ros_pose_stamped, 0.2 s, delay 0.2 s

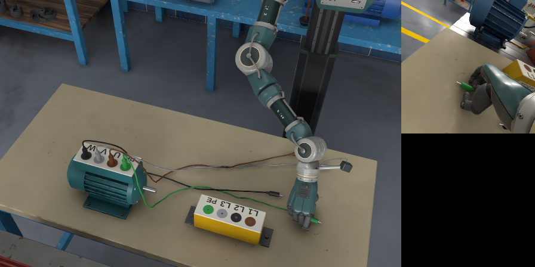R 672 22 -5, 4 22 -97, 98 -18 0, 13, tips 17 27 106, 17 67 108, 6 43 74, -9 40 66, -21 39 60. Base. Camera 1426 -137 1163, -65 -15 -75, -22 97 0
pose: {position: {x: 0.6719, y: 0.0223, z: -0.0046}, orientation: {x: -0.765, y: -0.634, z: -0.089, w: 0.071}}
gripper: {position: 0.0133}
thumb: {thumb_x: 0.0173, thumb_y: 0.0270, thumb_z: 0.1058}
index: {index_x: 0.0172, index_y: 0.0673, index_z: 0.1076}
middle: {middle_x: 0.0065, middle_y: 0.0433, middle_z: 0.0745}
ring: {ring_x: -0.0095, ring_y: 0.0402, ring_z: 0.0661}
little: {little_x: -0.0215, little_y: 0.0390, little_z: 0.0595}
base: {forward: 0.0000, left: 0.0000, turn_left: 0.000}

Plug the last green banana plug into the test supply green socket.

pose: {position: {x: 0.6711, y: 0.0219, z: -0.0084}, orientation: {x: -0.765, y: -0.634, z: -0.088, w: 0.071}}
gripper: {position: 0.0071}
thumb: {thumb_x: 0.0173, thumb_y: 0.0305, thumb_z: 0.1063}
index: {index_x: 0.0173, index_y: 0.0611, index_z: 0.1076}
middle: {middle_x: 0.0065, middle_y: 0.0434, middle_z: 0.0737}
ring: {ring_x: -0.0095, ring_y: 0.0403, ring_z: 0.0654}
little: {little_x: -0.0212, little_y: 0.0395, little_z: 0.0595}
base: {forward: 0.0000, left: -0.0001, turn_left: 0.000}
